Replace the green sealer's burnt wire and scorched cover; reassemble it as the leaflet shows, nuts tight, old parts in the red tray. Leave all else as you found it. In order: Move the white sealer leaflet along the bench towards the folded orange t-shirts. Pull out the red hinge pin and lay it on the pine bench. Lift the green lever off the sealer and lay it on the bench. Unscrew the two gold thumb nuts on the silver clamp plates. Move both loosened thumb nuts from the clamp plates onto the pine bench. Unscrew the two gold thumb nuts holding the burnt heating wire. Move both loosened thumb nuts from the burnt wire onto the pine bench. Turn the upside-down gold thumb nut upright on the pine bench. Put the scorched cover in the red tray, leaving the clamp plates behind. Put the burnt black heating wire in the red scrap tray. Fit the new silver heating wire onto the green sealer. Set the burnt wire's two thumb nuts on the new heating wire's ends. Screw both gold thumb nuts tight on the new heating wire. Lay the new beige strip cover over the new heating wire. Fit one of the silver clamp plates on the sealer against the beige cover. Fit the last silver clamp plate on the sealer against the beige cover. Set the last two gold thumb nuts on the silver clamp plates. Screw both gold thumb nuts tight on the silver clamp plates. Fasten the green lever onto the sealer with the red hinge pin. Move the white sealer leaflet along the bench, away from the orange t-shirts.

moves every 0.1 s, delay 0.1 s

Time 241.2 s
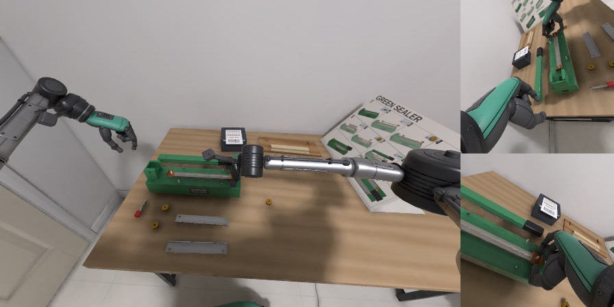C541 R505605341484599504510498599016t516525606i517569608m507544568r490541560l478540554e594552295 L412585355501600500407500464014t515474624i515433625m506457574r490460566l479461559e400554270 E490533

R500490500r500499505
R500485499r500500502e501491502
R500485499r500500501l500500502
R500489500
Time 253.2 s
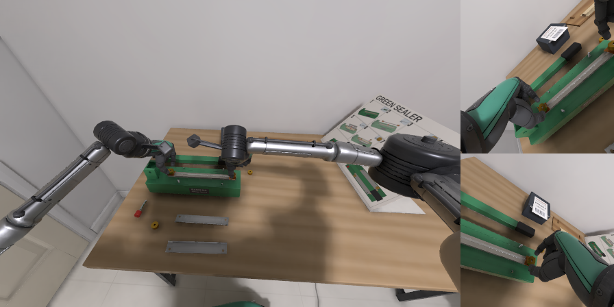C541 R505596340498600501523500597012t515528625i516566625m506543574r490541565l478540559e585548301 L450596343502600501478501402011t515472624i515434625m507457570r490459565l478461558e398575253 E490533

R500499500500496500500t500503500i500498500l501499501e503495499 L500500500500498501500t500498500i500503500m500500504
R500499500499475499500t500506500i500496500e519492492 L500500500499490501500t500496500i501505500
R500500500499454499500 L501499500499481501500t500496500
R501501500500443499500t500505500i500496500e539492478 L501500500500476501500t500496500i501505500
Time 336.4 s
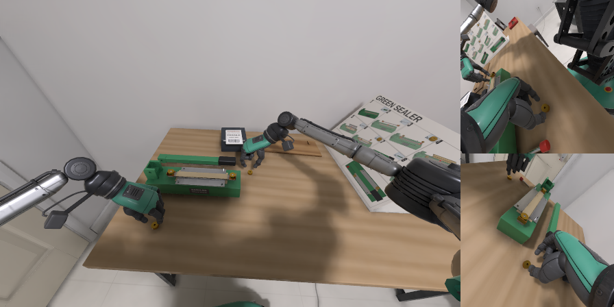C541 R523609360500600499400500505013t515527624i515567624m507544574r490540565l479540559e595556293 L445612304500600501400500505016t515475624i515432626m506456575r490460566l479461560e382564235 E490533

R501509499m500500497r500500497l501500497
R500505500t500494501i499506501m499500502r500500502l500500502
R499502500r500500502l500500502
hold
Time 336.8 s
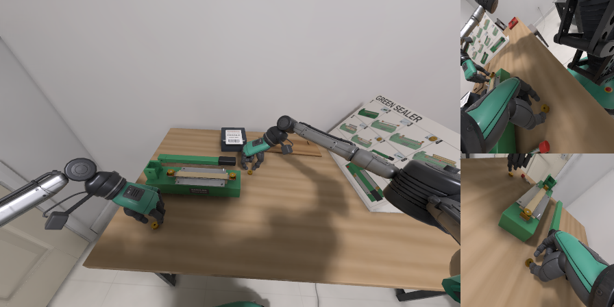C541 R523612360500600500400500505009t515530624i516564624m506544572r490540564l479539558e594558293 L445612304500600501400500505016t515475624i515432626m506456575r490460566l479461560e382564235 E490533

R500500500m500500501r500500502l500500501
hold
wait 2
R502506499 L499506500
R503511499501500500500 L499512500e500500500
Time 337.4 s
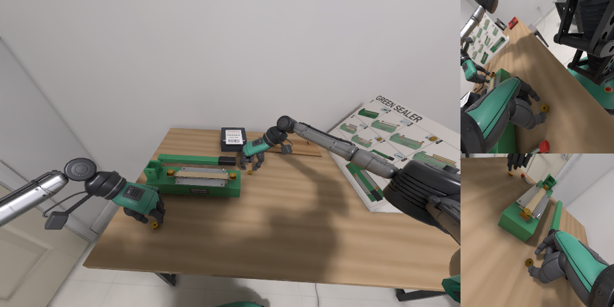C541 R523613360500600500400500505015t515526624i515568625m506544574r490540566l478540559e594558293 L445613304500600501400500505016t515475624i515432626m506456575r490460566l479461560e382565235 E490533

R503514500 L500514499
R501512500 L500511499
R500507500 L500508499
hold
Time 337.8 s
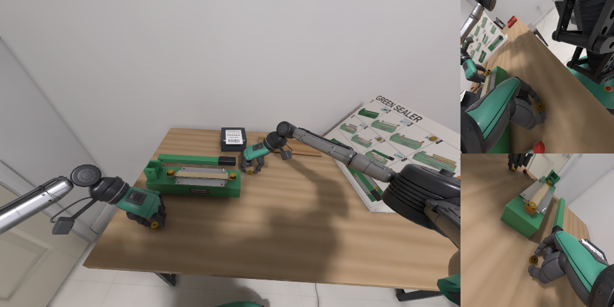C541 R524618360500600500400500505015t515526624i515568625m506544574r490540566l478540559e594560292 L445617304500600500400500505016t515475624i515432626m506456575r490460566l479461560e382565235 E490533

hold
R500500499
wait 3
Rt500505500i500497500 Lt500495500i500506500
hold
Li500506500
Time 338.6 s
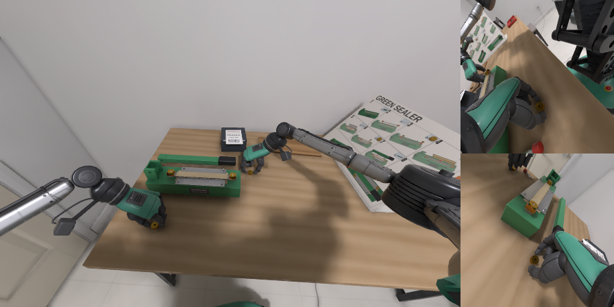C541 R524618360500600500400500505014t515526624i515568625m506544574r490540566l478540559e594560292 L445618304500600501400500505015t515474624i515433626m506456574r490460566l479461560e382565235 E490533

Rt500504500i500497500 Lt500496500i500507500
Ri500497500 Lt500496500i500505500
R500500500t500503500 Lt500499500i500504499
Rt500501500i500496500 Lt500494498i501507497m500500498r500500499l500500499
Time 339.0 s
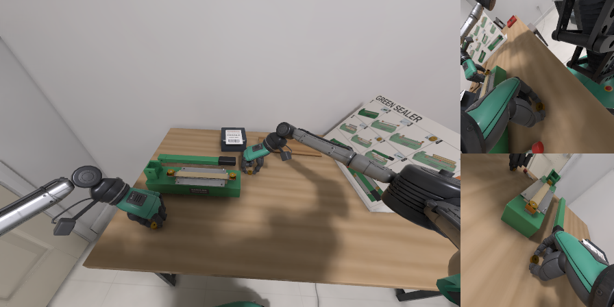C541 R524618360500600500400500505008t515531624i516564625m506544574r490540566l478540559e594560292 L445618304500600501400500505008t515470625i515439627m506456574r490460566l479461560e382565235 E490533

Rt500503499i500498499r500500499 Lt501490497i502511496m500500497r500500497l500500497
Rt500507498i500494498m500500498r500500498l501500498 Lt501488496i502511496m500500497l501500497
Rt500511497i501491497m500500497r500500497 Lt502487496i502511496m500500497r500500497
R499495500r500500497l501500497 L501495502m500500497r500500497l501499498
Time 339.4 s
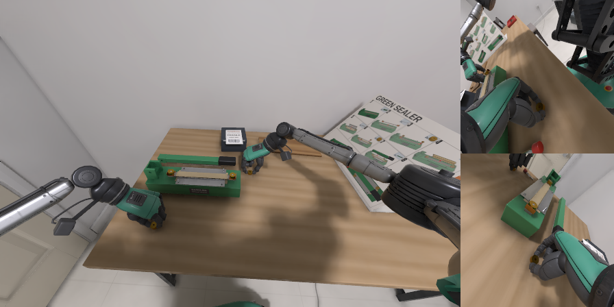C541 R524618360500600500400500505006t516532624i516563625m506544574r490540565l479539559e594560292 L445618304500600501400500505007t515470624i516440625m506456572r490460564l479461557e382565235 E490533

R497487499i502491497m500500497r500500497 L502488505t501488497m500500497l500500498
R492477497t501510497i501490497m500500497r500500497l500500498e502489503 L506481514t501489497m500500497r500500497l500500498
R484469493m500500497r500500497l500500498 L511477526m500500497r500500497l500500498
R475466490m500500497r500500497l500500498 L515474535
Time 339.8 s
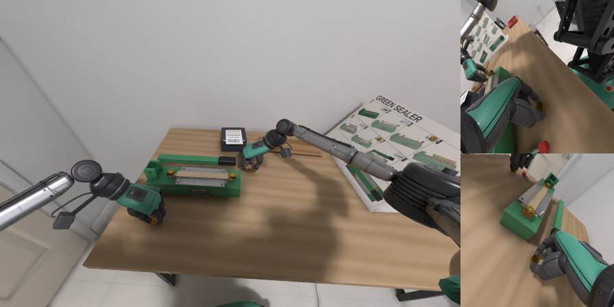C541 R523613359500600501400500505005t515533624i516563625m506544570r490540562l479540556e594558293 L446614307500600501400500505007t515469624i516440625m506456569r490460561l479460555e383565237 E490533

R468467488 L516473539t501488497m500500497r500499497l500499498
R463472486m500500497r500501497l500501498 L516473541
R459480484 L517473541500500500500
R461489485m500500497l500501498 L516480536m500499498r499499499l500499498
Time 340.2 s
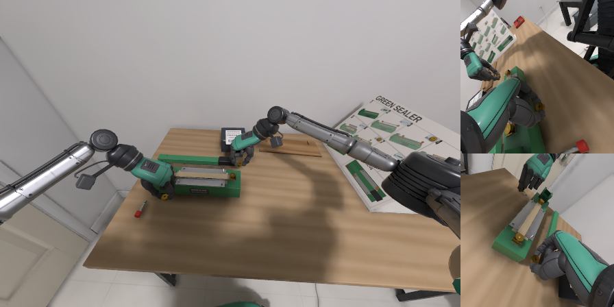C541 R510600354500600501400500505005t515533624i515563625m506544567r491540559l479540554e592554296 L453603322500600500400500505007t515469624i516440625m507456565r490459558l479459553e392566253 E490533

R469497488m500500497r499501499e487498508 L513490529
R481501492 L508499519
R491501495 L504500509m500500499r500498499
Rm500501500r500501499l500501499 L501499503
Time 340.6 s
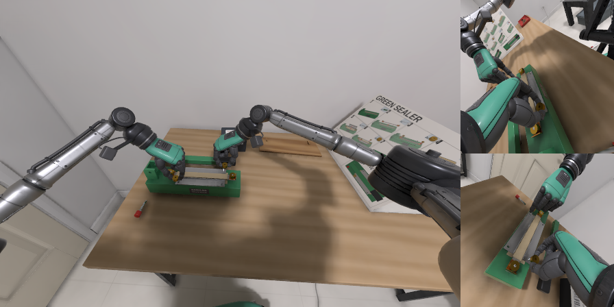C541 R497598349500600500400500505005t515533624i515563625m506544563r490541557l478541552e587553299 L458598334500600499400500505007t515469624i516440625m507455563r490459557l478458551e400564265 E490533

hold
hold
R500500500
hold
hold
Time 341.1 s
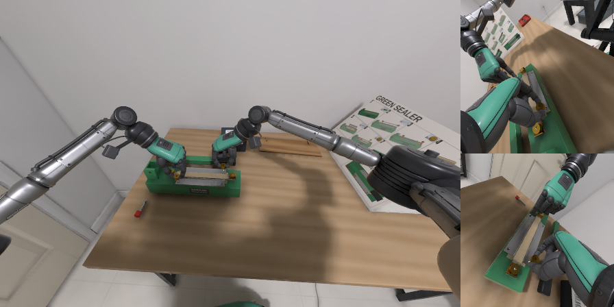C541 R497598349500600501400500505005t515533624i515563625m506545563r490542556l478542551e587554299 L458597335500600500400500505007t515469624i516440625m507455563r490457556l478458551e401564265 E490533

hold
R500501500499499500500 L501502499
R500504500498499499500 L502504499499500501500
R500505500 L501504500
R500504500499501500500 L500503500
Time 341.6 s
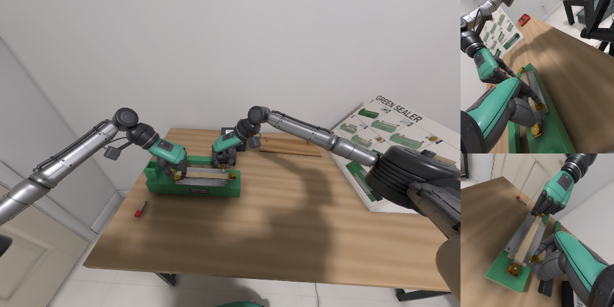C541 R497599349501600499400501504005t515533624i515563625m506545563r490542556l478542551e586554299 L459599335500600499400500505007t515469624i516440625m507455563r490457556l478458551e401565265 E490533

R500504500500504500500 L500505500500503500500
R500505500500507500500 L500506499500507500500
R500505499500511500500 L500505500500511500500
R500504500500512500500 L500503500500512500500
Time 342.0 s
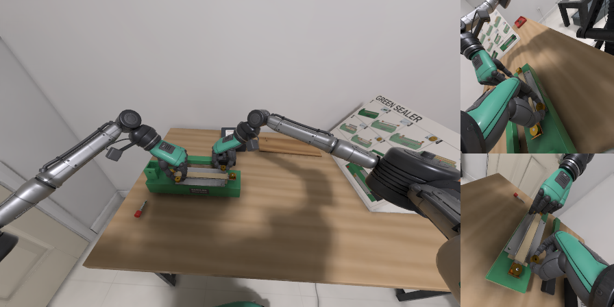C541 R497601349501600498401501512005t515533624i515563625m506545563r490542556l478542551e586555299 L459601335500600499401500511007t515469624i516440625m507455563r490457556l478458551e402565266 E490533

R500501500501509500500 L501502500500509500500
R500500500
R500500500500501500500
hold
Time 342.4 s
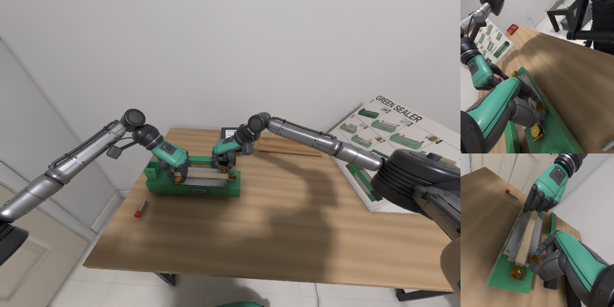C541 R497602349500600499402501522005t515533624i515563625m506545563r490542556l478542551e588555298 L459602335500600499402500522007t515469624i516440625m507455563r490457556l478458551e405565269 E490533

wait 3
Rt501505499i501495499 Lt501494499i501506499
Rt500501500i500499500 Lt500501500i500501500
Rt500499500i500501500 Li500499500
Rt500499500i500501500 Lt500501500i500498500
Ri500501500 Lt500502500i500498500
Li500498500
hold
Li499498500m500501504r500502504l500501503
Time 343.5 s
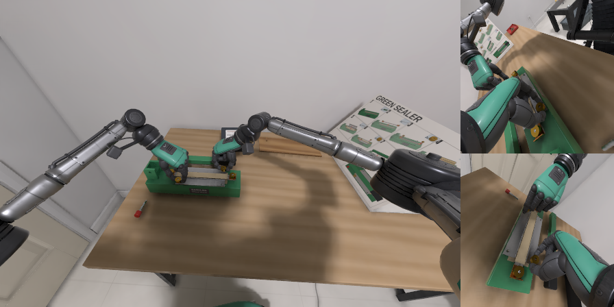C541 R497602349500600498402501522009t515531624i515565625m506545563r490542556l478542551e588555298 L459602335499600499402500522012t515473625i516437626m507455563r490457556l478458551e405565269 E490533

Lt500499500i499498500r500501503
Lm500501508r500502507l501502506
R500498500 L499496500m500500505l501501503
R500494500 L499489500m500500504r500500504l500500502e497493501
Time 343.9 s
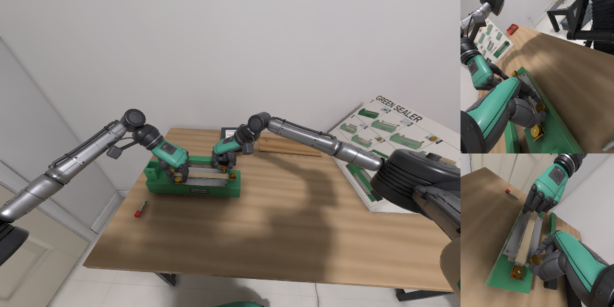C541 R497602349500600498402501522009t515531624i515565625m506545563r490542556l478542551e588555298 L459602335499600499402500522012t515472625i515434626m507456569r490459561l478460555e405565269 E490533

R499490500t500500499 L499488500m500500502r500500502l500500502
R499490500 L499493499m499500502r500500502
R499493500t500498500i500499500m500500502r500499502l500499501 Lm499500502
Rt500497501i499500500m500498504r500499504l500498504 Lm500500502r500500502l500500502
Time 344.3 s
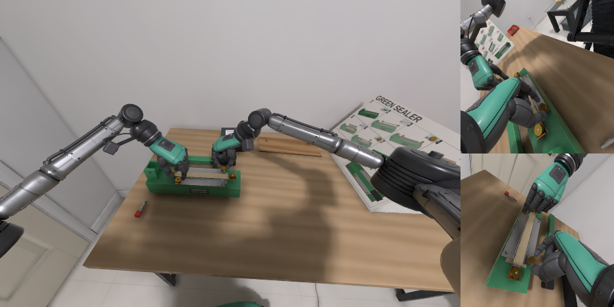C541 R497599349500600499402501522008t515531623i515565625m506545563r490542556l478542551e588554298 L458598335499600499402500522012t515472625i515434626m506456572r490459565l478461558e404563269 E490533

Ri500501500m500499507r500497504l501497504 Lm500500502
Rm500500505r500499506l501499505
Rm500500503 Lr500501500l501500501
R500499499501496500500t501506500i500496500m500500505r500501505l500500504 L500500500501489500500t500495500i501506500
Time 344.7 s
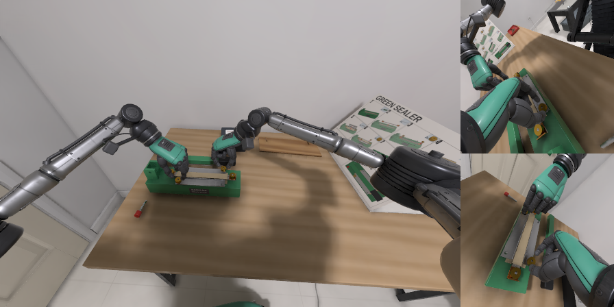C541 R496598349500600499402501522011t514528624i515566625m506544569r490539562l479539556e588553298 L458598335499600499402500522012t515472625i515434626m506456574r490459566l478461559e404563269 E490533

R500499499502488501500i500497500 L500500500501467500500
R500500499502482501500i500496500 L499500500501450499500t500495500i501506500
R500500499501480500500t500505500i500496500 L499499499501445499500t500495500i500506500
R500500500500480500500t500504500 L500500499501445499500t500495500
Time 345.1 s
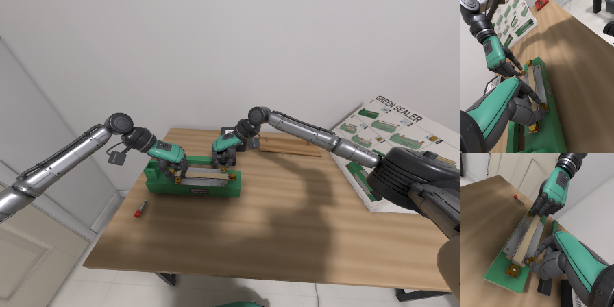C541 R496598349500600501400500504004t515534624i515562625m507544574r490540566l478539559e587554299 L458598335499600500404499472003t515467625i516440626m506456574r490460566l479461560e397565261 E490533

R500500500500480500500i500496500 L501500499501444499500t500494498i501507498
R501500500500480500500i501496500e485497507 L502500499500444500500t502480492i504520491m500500498r500499498l500500498
R500499500500480500500t500506498i501495498 L501500500500444500500t500499500i500499500m500500501r500499500l500501500
R500500500500480499500t502521492i504481492m500500498r500500498l501500498 L501500501501444500500m500500501
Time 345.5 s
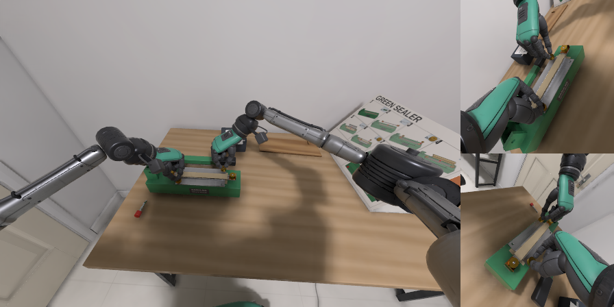C541 R496598349499600501403500475000t515537625i516557625m507544574r490540566l478539559e581555301 L458599335500600499453499412000t516459623i519449624m506456573r490460565l479461559e391566252 E490533

R500500500500480499500t500503499i500498499m499500500r500500501l501500500 L500500501501444500500i498495502r500500501l500500501e520512518
R500500500500480500500t501513494i501487495m500500498r500500499l500500499 L500500500500444501500i499499501
R500500500499480500500t501507497i499492497m500500497r500500497l501500497 L500500500500444501500t500501500
R500502500500485500500t500498500i499501501r500500497l501500497 L501502500500456501500i499501499
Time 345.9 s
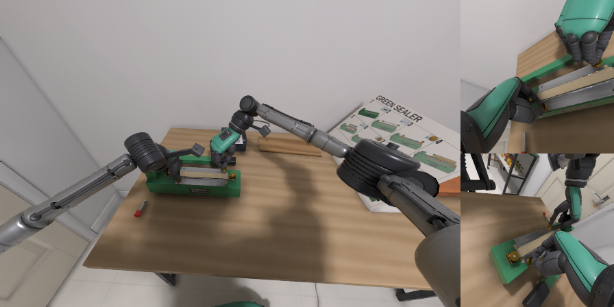C541 R497598349500600501415500448000t515543623i517553624m506544572r490540565l479539558e573554304 L458599335501600500531499405000t515462624i517444626m506456574r490459566l479461560e398571258 E490533

R500505500500493499500i500502501m500500497r500500497 L501505500500477502500
R500507500500511499500m500500497r500500497l500501498 L500506500499506502500
R501505500500537499500t501505499i501497499r500501498e537505489 L500506499499536501500i500499500e473490482
R501505500500553500500t502517493i502486493e551503483 L500506499499553501500
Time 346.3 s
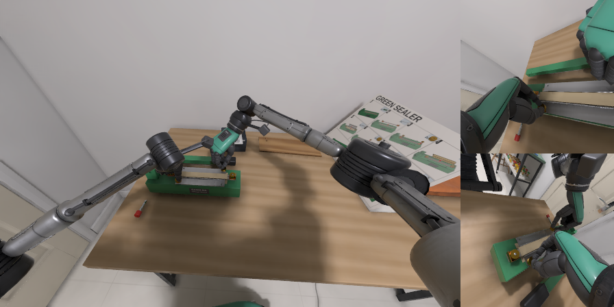C541 R496599349500600501413500450000t515540623i517553624m506544568r490540561l479540555e570554305 L458599336501600501547501412000t516462624i516444625m506456575r490459566l479461560e405574263 E490533

R501505500500556500500t504528486i505475486m500500498r499501499l500501499 L500506498499556501500t500495498i501505498m500500499l500500499
R501505501500554501500t505530484i506473484m500500497r499501498l500501498 L500506499499554500500t501486495i503514495m500500497r500500497l500500497
R500504500500551501500r500501497 L499506499499551500500t502478491i504523490l501500497
R499504499500548501500m500500497l500501498e514511490 L499505499499550500500t504471486i506529485m500500497r500500497e488486495
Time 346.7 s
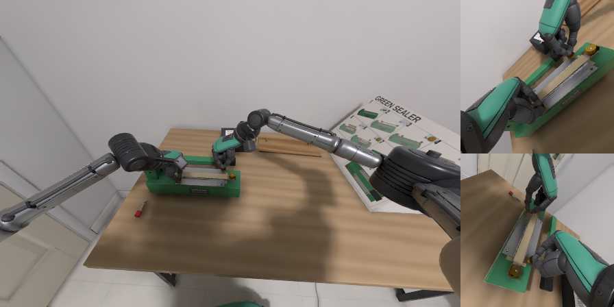C541 R497600350501600501403501525000t512544622i517551623m506544566r490541559l479541553e587554299 L458600336500600501472501404000t515462624i517444625m506456573r490459564l478461558e392568254 E490533

R498504499500549501500t507526487i505477487m500501498r500501498e500528490 L499506499499550500500t503472487i504527486m500500497r500500497l501499498e495489503
R499504499500552501500t505494503i499506503m500499510r500498508l500498507e490530494 L499506499499552500500t503477490i504523489m500500497l501500498
R499504500500556501500t506502500i500501500m500499510 L498506500499555500500t502482493i503518492m500500497r500500497l500500498
R499504501500559500500t507512496i502491496m500500505r500499504l500499504 L498506500499558500500t501487495i502513495m500500497r500500497l500500498
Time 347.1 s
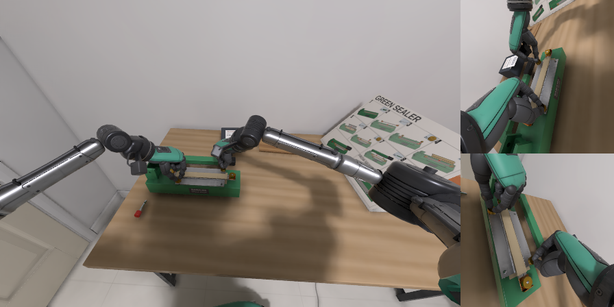C541 R496599349500600501443500582000t511543623i517551624m507543569r490540561l479540555e589561296 L458599336500600501416500446000t515461624i516445625m506456569r490460561l479460555e390563255 E490533

R498505501500561500500t505515494i502487494m500500497r500500497l501501498e459510513 L498506501499561500500t501491497i502509497m500500497l500500498
R498505501500563500500t505513495i501488495m500500497r500500497e451507515 L499506501499563500500t500494498i501506498m500500497r500499497l500499498
R498503501500556500500m500500497r500500497e451506512 L499504501499556500500m500500497l500499498
R498500500500533499500t507511496i502491496m500500497r500500497l500500498 L499501501499534500500t500494498
